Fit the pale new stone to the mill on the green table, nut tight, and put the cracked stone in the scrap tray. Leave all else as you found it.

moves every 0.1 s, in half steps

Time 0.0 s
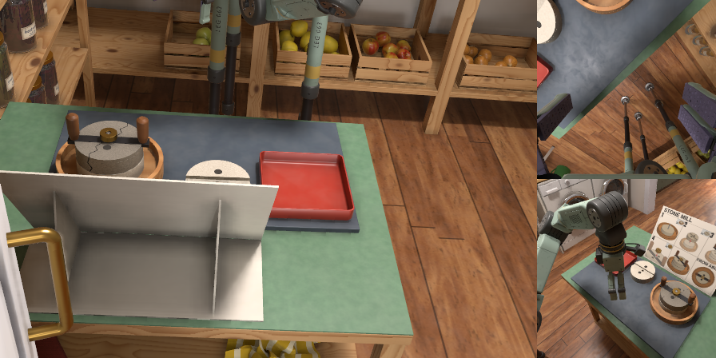C539 R470650562497600499426498567120e551633567

R500500500500500500460
R493502484500502500460
R480504461500506500460
R468506438500510500460
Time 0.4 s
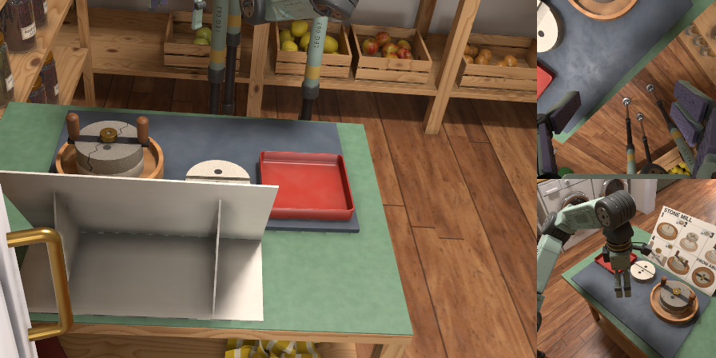C539 R467650557497600500428498569101e548633566

R459508422499512497460
R454508410499514497460
R452510406498514499460e441498483
R452510406497514501468e437498485
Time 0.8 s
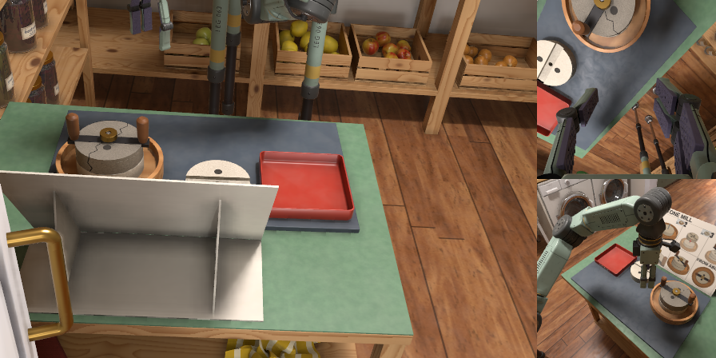C539 R457652537499600501435498576064e536634561

R452510406497514501500e432500487
R452518409497514501500
R452528409497516501500
R460546420497518498500
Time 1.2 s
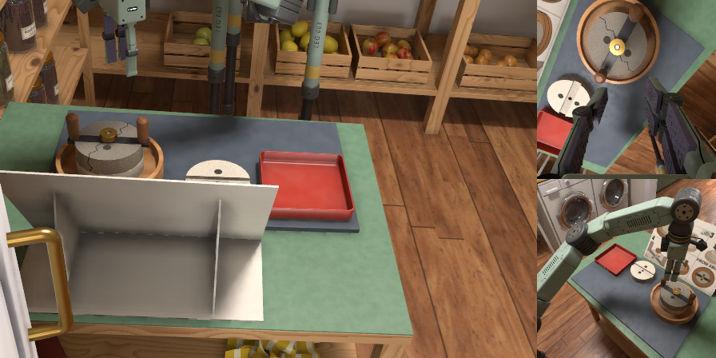C539 R447657518499600502445498583046e519636558

R469568437497518498500
R478572458497516501500
R488564477497512501500
R497538494497508501500
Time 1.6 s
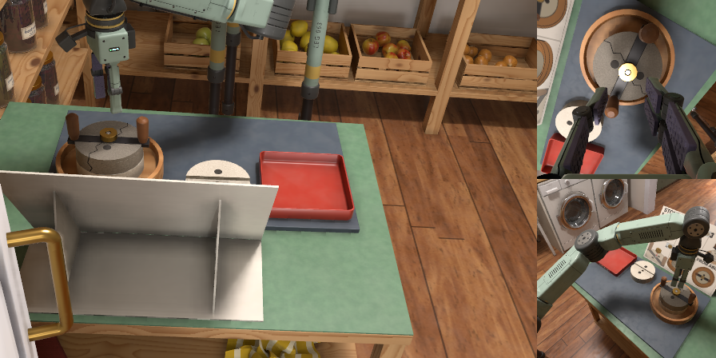C539 R443671510500600501454499589046e514643555

R501516498
hold
hold
R498502499
R496518500500506500500
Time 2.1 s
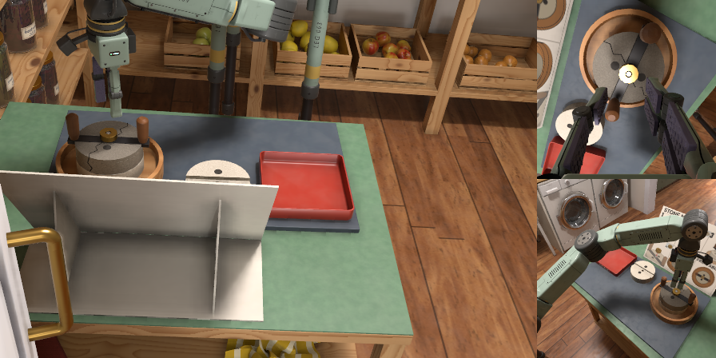C539 R443672510500600500455500589046e515644554

R493538501500514500500
R491552500500518500500
R489554499500518500500e506518494
R494544499500512500500e504502497
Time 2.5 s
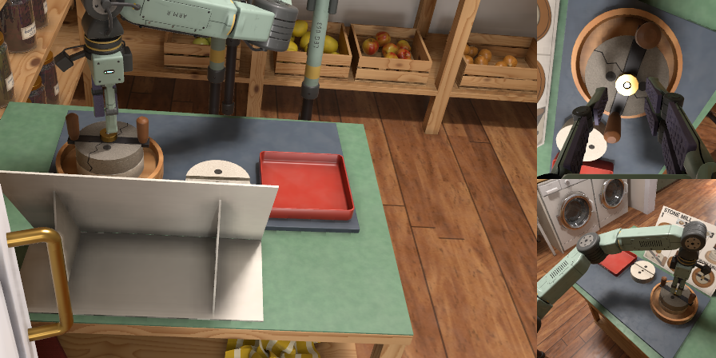C539 R441683510500600500466500594046e516648553

R498534499500506500500e505500498
R500528500e505508496
R500526500
R500516500
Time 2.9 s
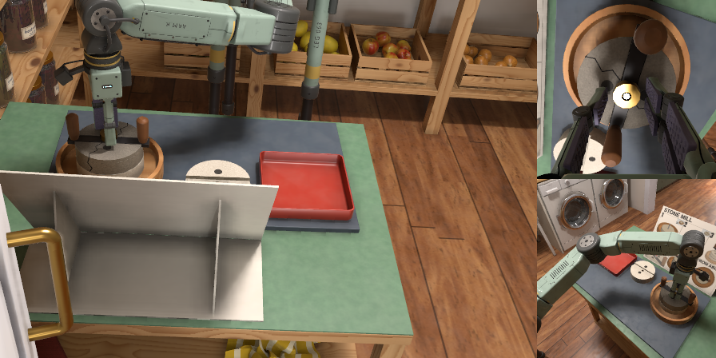C539 R441689509500600500469500595046e517650552

R500506500
hold
R500500500500500500474
hold
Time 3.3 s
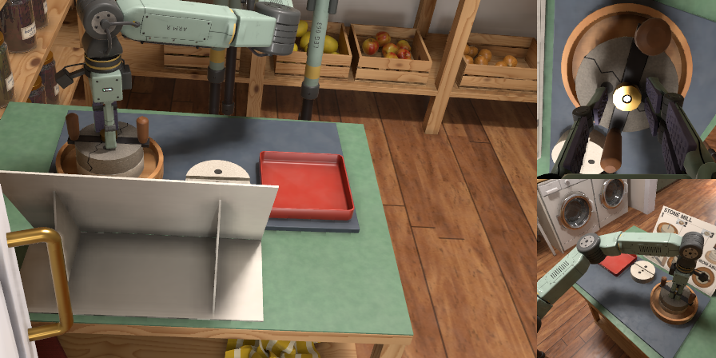C539 R441690509500600500468500595044e517650552

hold
hold
hold
hold
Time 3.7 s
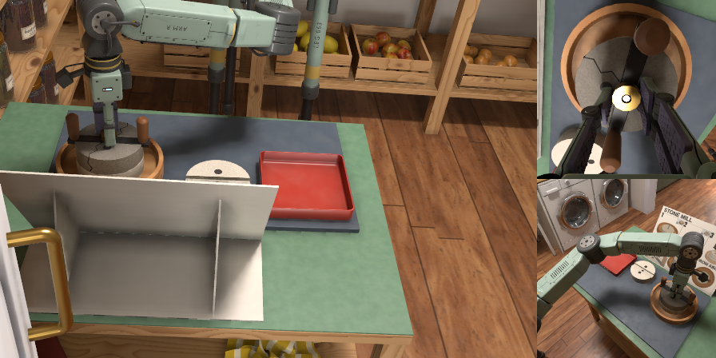C539 R441690510500600500468500595032e517650552

hold
hold
hold
hold
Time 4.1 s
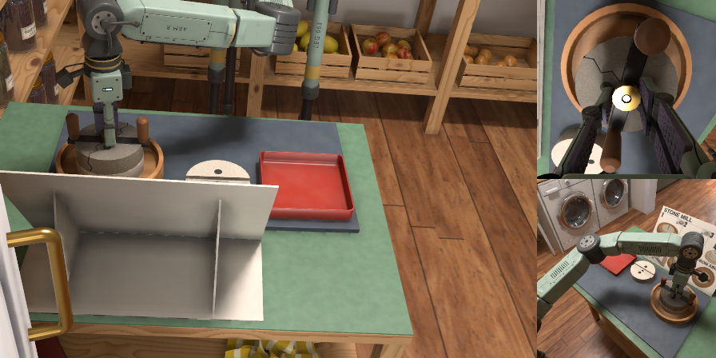C539 R441690510500600500468500595031e517650552

R500500500500460500500
R500498500500418500500
R498498499498404499500
R498498499498402499500
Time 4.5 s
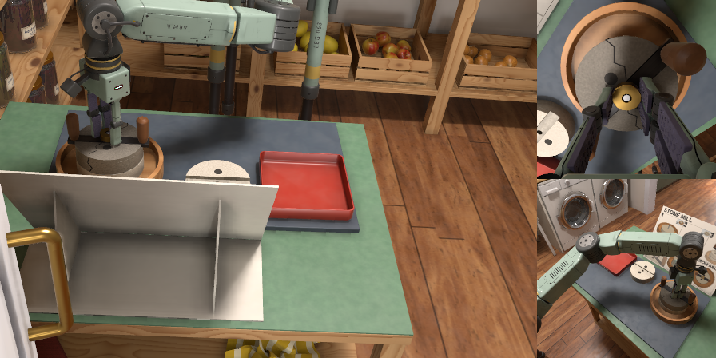C539 R441690510500600501421500562031e518649553

R498498499498400499500
R500498500498402499500
R500498500498402499500
R500498500498402499500
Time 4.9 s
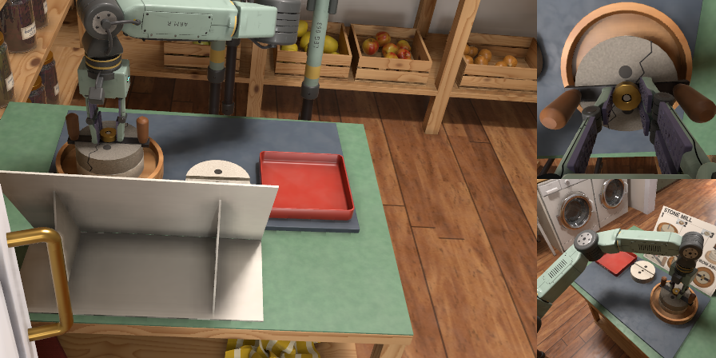C539 R441690510500600500400500492031e518646554

R500498500500404500500
R501498498500402500500
R501498498501404498500
R500498500501404498500
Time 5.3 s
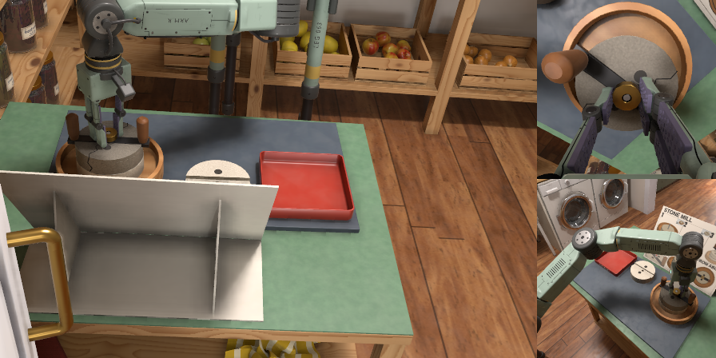C539 R440690510499600500432500426031e518643555

R500498500501402498500
R500498500501404498500
R500498500501402498500e495490504
R502498501501408498500
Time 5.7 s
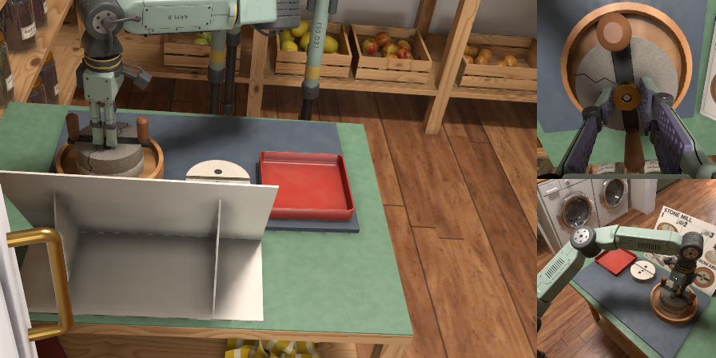C539 R440690510499600500500500400031e518640556

R502498501501446498500
R502498501501482498500
hold
hold
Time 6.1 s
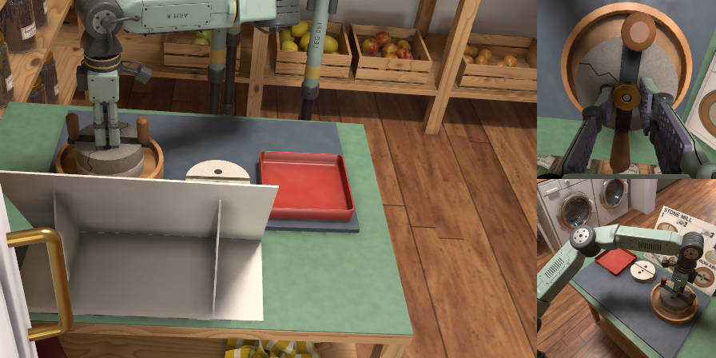C539 R440690510500600500516500401030e517638556

R502498501500500500514
R502498501500500500511
hold
hold
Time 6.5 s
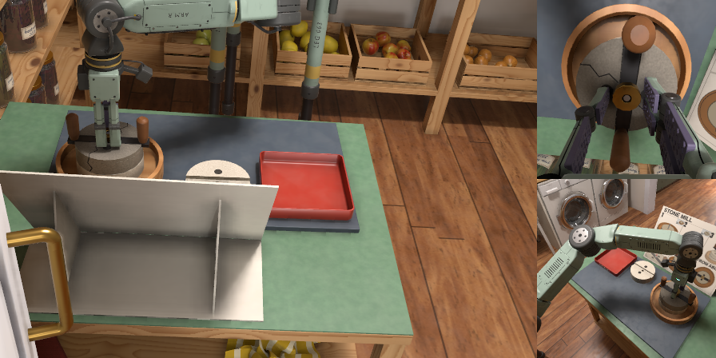C539 R441690510500600499517500401042e518638556

R500502500503508499500
R500502500501546498500
R500500500500588500500
R499500502500606500500
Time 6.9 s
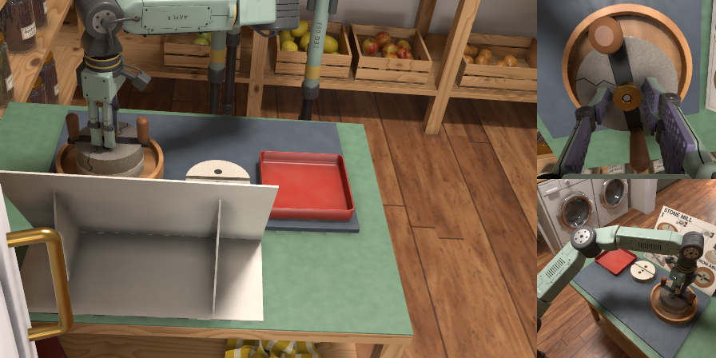C539 R441690510500600500472500404042e517640556

R500500500500608500500
R500500500500608500500
R501500498500606500500
R500500500500608500500
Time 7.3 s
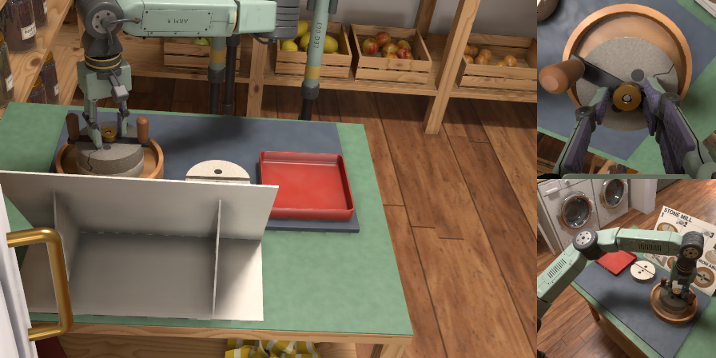C539 R441690509500600500411500455042e518644554

R500500500500608500500
R500500500500606500500
R501502498500606500500
R498500499500608500500
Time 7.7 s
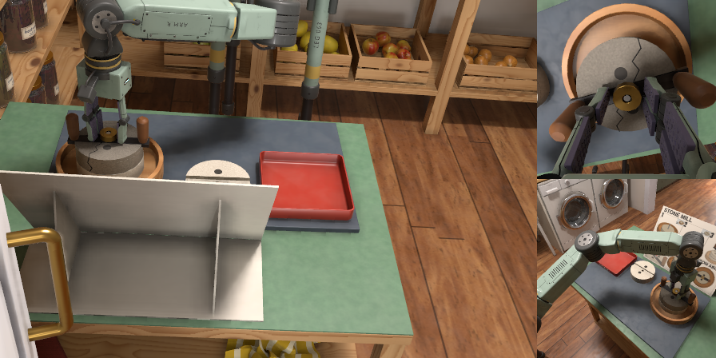C539 R441690509500600500406500535042e518647553

R500500500500610500500
R500500500500608500500
R498500499500608500500
R498500499500608500500
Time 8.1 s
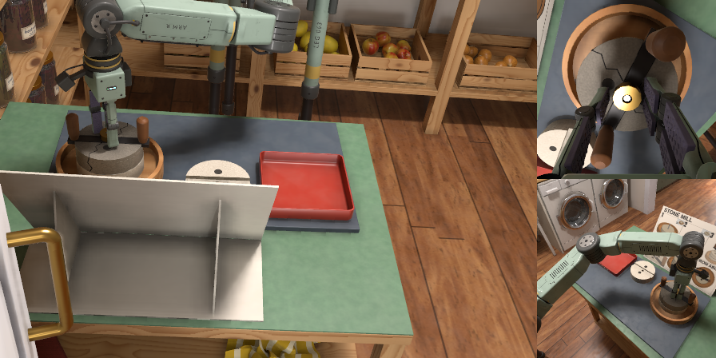C539 R440690509500600500462500593042e517649552

R500500500500610500500
R500500500500606500500
R500500500500606500500
R499500502500606500500
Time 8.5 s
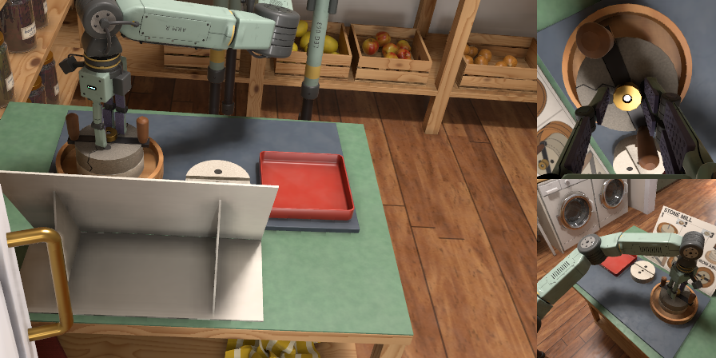C539 R440690509500600500542500591042e517651552

R499500502500608500500e502496501
R500502500500608500500
R500500500500608500500
R500500500500606500500
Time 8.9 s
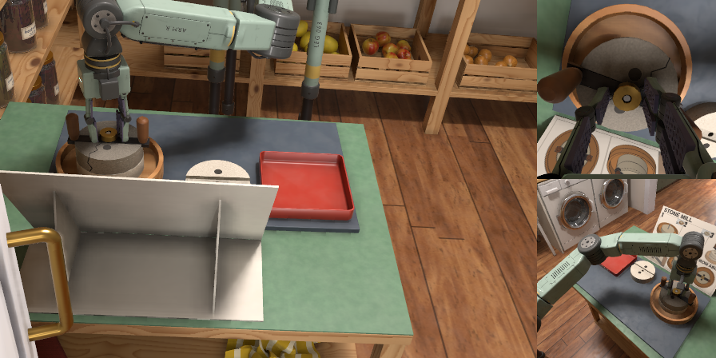C539 R440690510500600500595500531042e517652552

R500500500500608500500
R500500500500606500500
R499500502500608500500
R500500500500610500500
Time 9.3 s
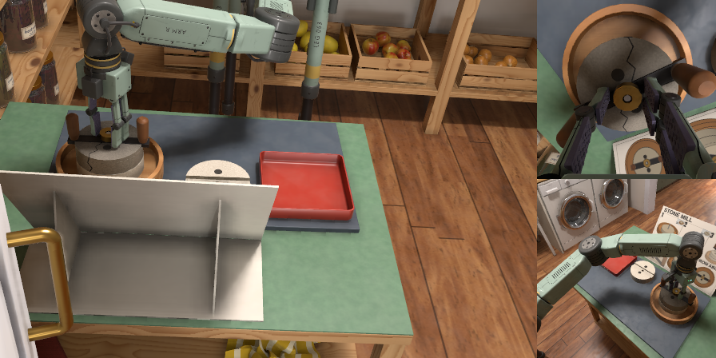C539 R440690510500600500587500451042e517653551

R500500500500598500500
R500500500500560500500
R500500500500520500500
hold
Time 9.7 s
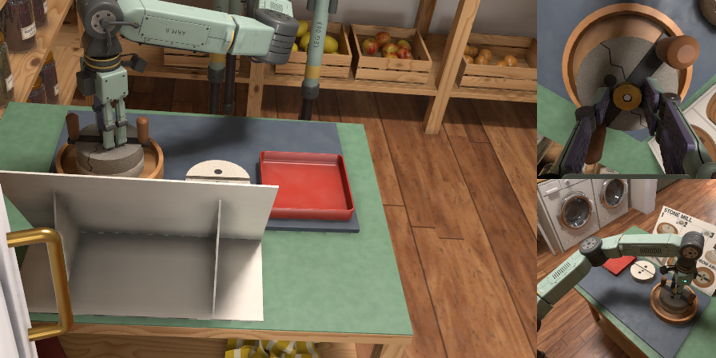C539 R440690510500600500563500422042e517654551

hold
R500500500500500500478
hold
hold
hold
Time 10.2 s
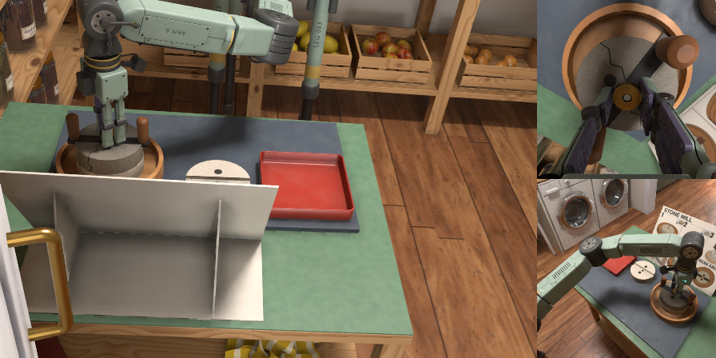C539 R440690510500600500563500422032e517654551

hold
hold
hold
hold
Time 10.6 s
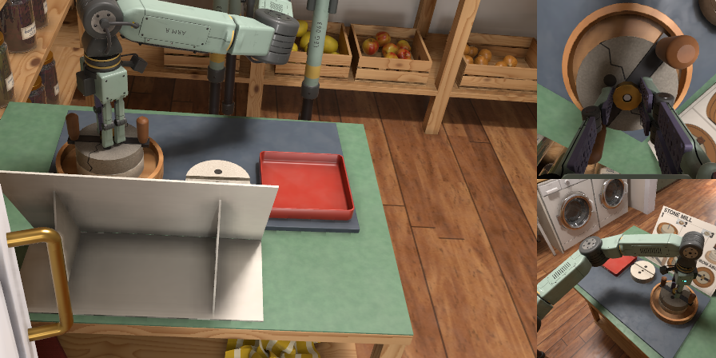C539 R440690510500600500563500422031e517654551

R500500500500492500500
R500500500500454500500e503488504
R500500500500414500500e502466508
R500500500500394500500
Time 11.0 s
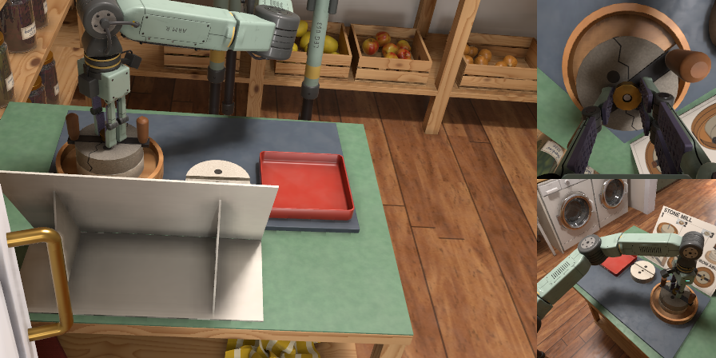C539 R440690510500600500585500448031e517651552

R500500500500392500500
R500500500500392500500
R500500500500392500500
R500500500500392500500
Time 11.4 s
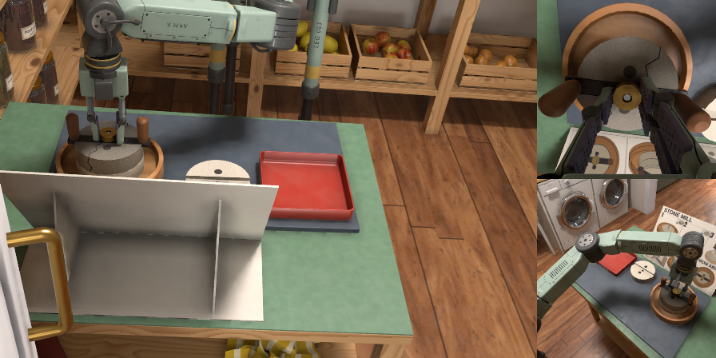C539 R440690509500600500596500528031e518648553

R500500500500394500500
R500500500500392500500
R500500500500390500500e499496502
R500500500500392500500
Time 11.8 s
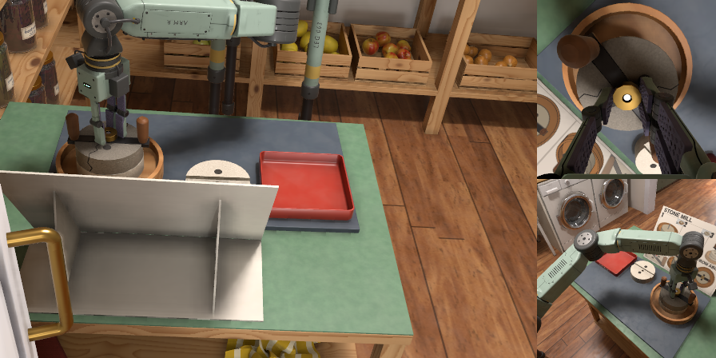C539 R441690509500600499546500589031e518645554

R500500500500392500500
R500500500500392500500
R500500500500392500500
R500500500500392500500
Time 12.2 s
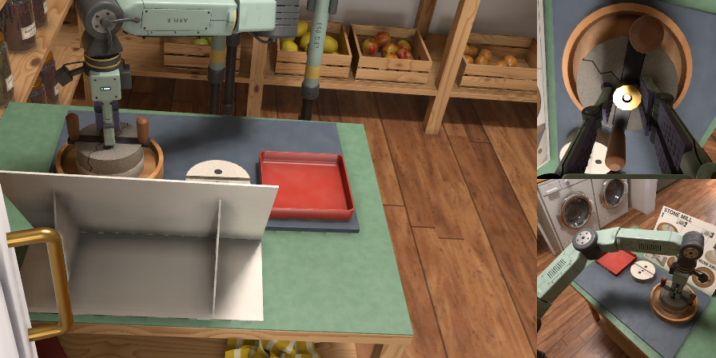C539 R441690509501600500466500594031e517643555

R500500500500392500500
R500500500500394500500
R500500500500392500500
R500500500500394500500e501492503
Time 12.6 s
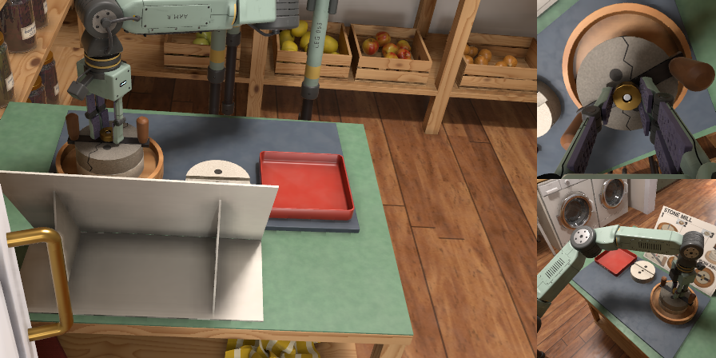C539 R441690510500600500408500539031e517639556

R500500500500392500500e501502498
R500500500500392500500e502508497
R498500499500392500500
R498500499500392500500e500500500
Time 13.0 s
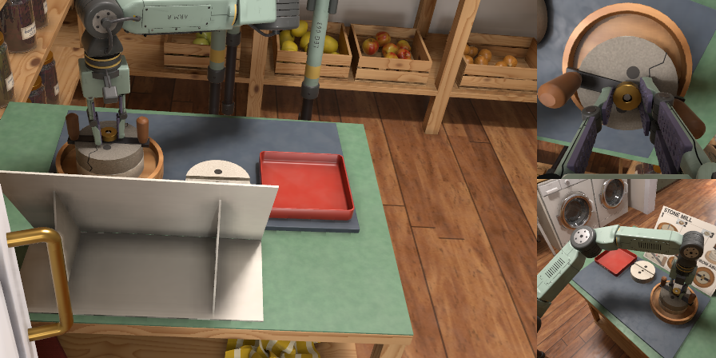C539 R441689510500600501409500458031e517639556

R500500500498394499500e501504498
R500500500498396499500
R500500500500394500500
R500500500500390500500
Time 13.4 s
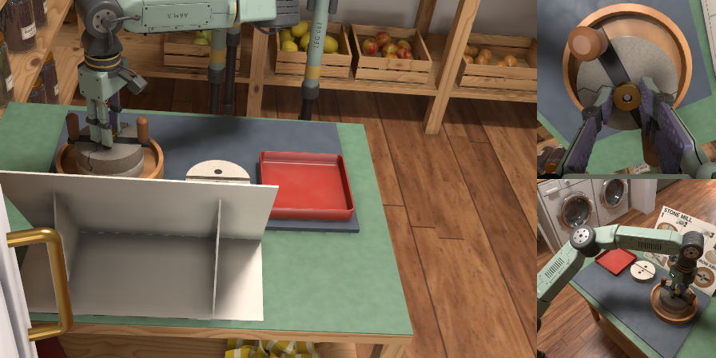C539 R440689510500600500468500405031e517638557

R500500500500400500500
R500500500500436500500
hold
hold
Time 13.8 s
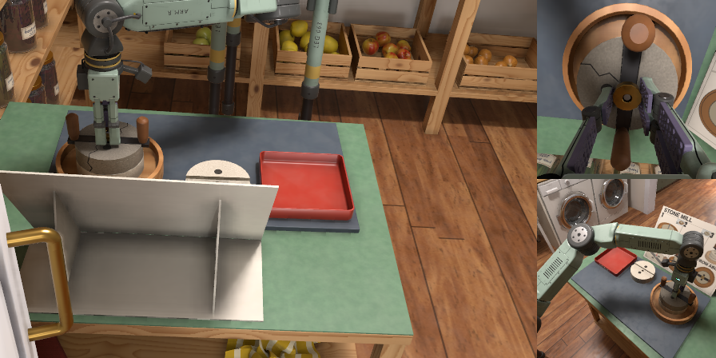C539 R440689510500600500516500401031e517636558

hold
R500500500500500500514
R500500500500500500510
hold
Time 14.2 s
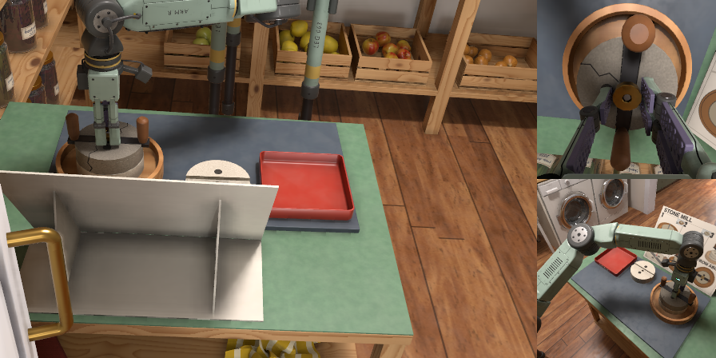C539 R440689510500600500516500401038e517636558

hold
R500500500500524500500
R500500500500568500500
R500500500500598500500
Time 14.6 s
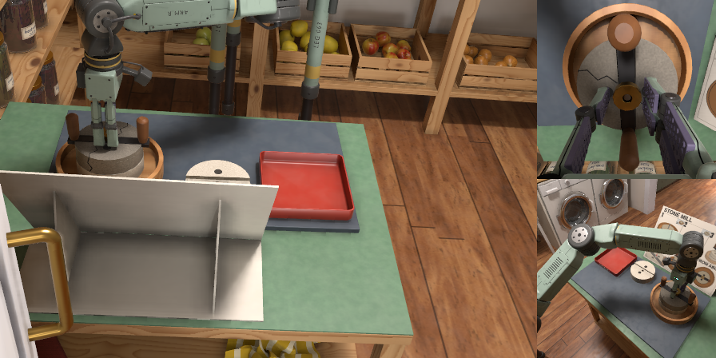C539 R440689510500600500492500400041e517637557

R501500498500606500500
R502500501500608500500
R502500501498606499500
R500500500498606499500
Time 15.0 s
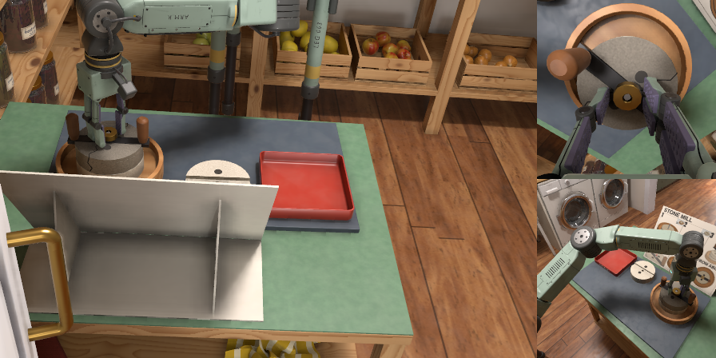C539 R441689510500600500421500438041e518641555

R498500499500606500500
R501500498500606500500
R501502498500606500500
R500502500500606500500
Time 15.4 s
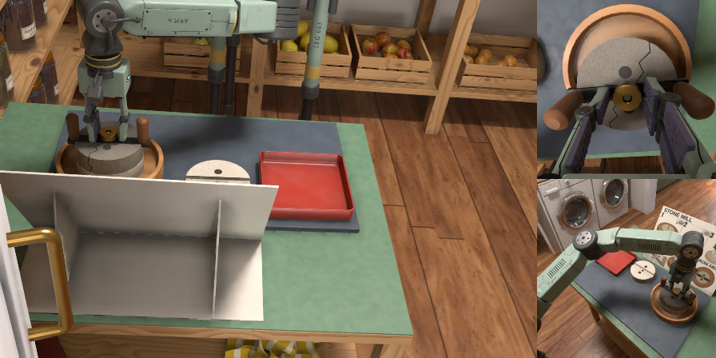C539 R441689509500600500401500515041e518644554

R498500499500608500500
R500500500500608500500
R500500500500608500500
R500500500500606500500
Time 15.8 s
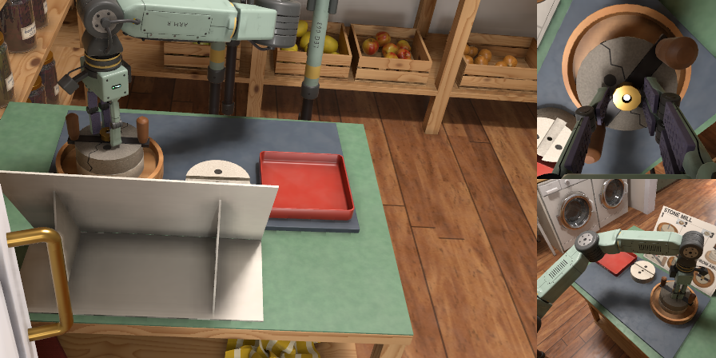C539 R441689509500600500444500583041e518647553

R498500499500608500500
R498500499500608500500
R500500500500608500500
R499500502500608500500
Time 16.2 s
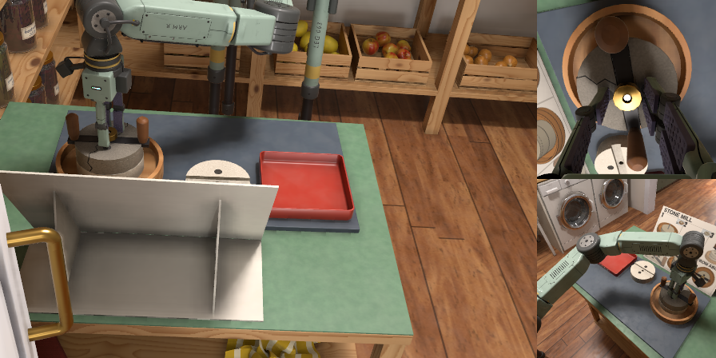C539 R440689509500600500523500597041e517650552

R500500500500606500500
R498500499500606500500
R499500502500608500500
R499500502500608500500e505496503
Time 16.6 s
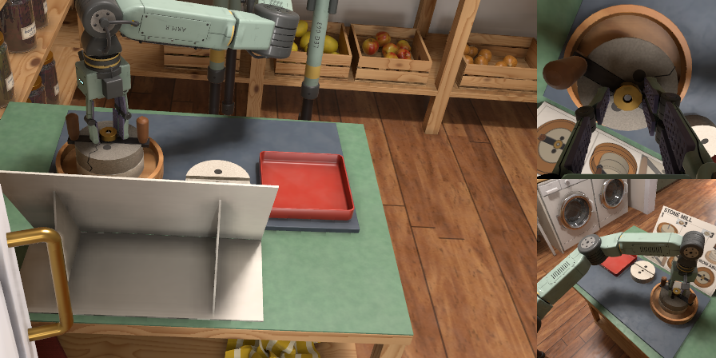C539 R440689510500600500587500550041e517652552

R500502500500608500500
R500500500500604500500
R500500500500606500500
R502500501500606500500
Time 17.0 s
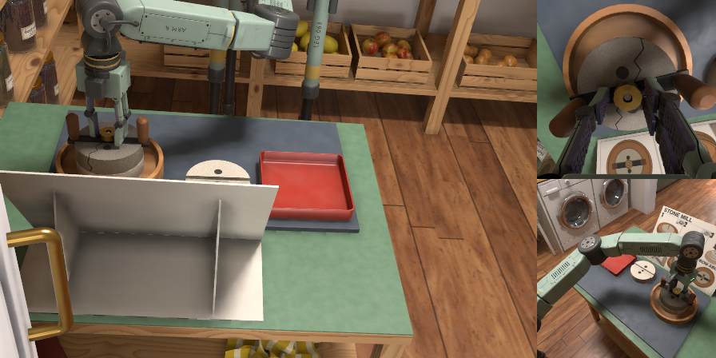C539 R440689510500600500595500470041e517652552

R502500501500606500500
R500500500500582500500
R500500500500538500500
hold
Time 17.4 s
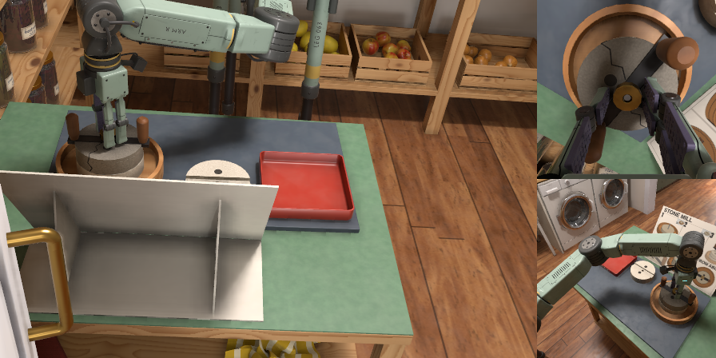C539 R440689510500600500563500423041e517653551

R500500500
hold
R500500500500500500479
hold
hold
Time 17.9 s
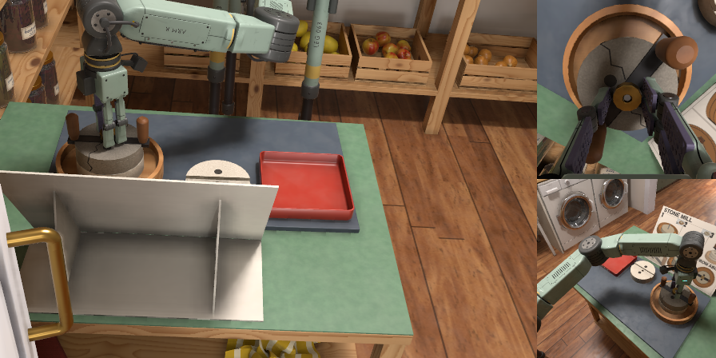C539 R440689510500600500563500422035e517653551

hold
hold
hold
hold
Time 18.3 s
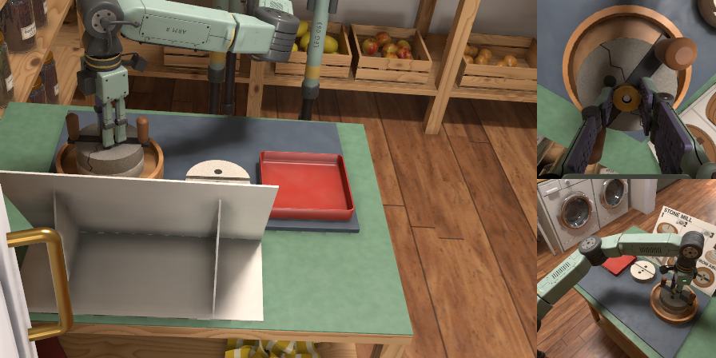C539 R441689510500600500563500422031e517653551

hold
R498500499500476500500
R498500499500432500500
R498500499500402500500
